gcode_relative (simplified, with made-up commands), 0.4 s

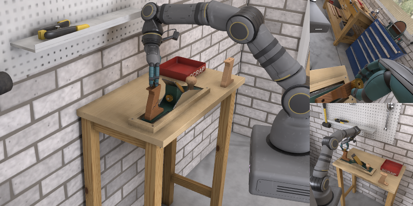R 502 -35 144, 0 0 -100, -17 99 0, 19, tips 12 24 104, 20 56 105, 5 55 105. Base. Camera 247 1173 669, 18 -88 -44, -98 -22 3

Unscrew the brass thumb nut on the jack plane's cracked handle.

G91 G1 X-0.6 Y-0.3 Z0.2 A0.0 B0.1 C-38.5 S24.7
M100 (thumb) 0.4 -5.2 0.3
M100 (index) 0.2 5.5 0.2
M100 (middle) 0.0 4.2 0.5
